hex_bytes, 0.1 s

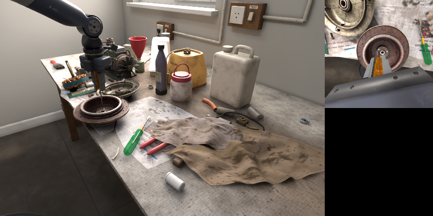R -243 328 746, 1 100 0, 89 -1 -46, 19. Base. Camera 461, 0 49 87, 100 0 0

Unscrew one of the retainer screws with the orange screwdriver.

800800800800800800FF6800800800
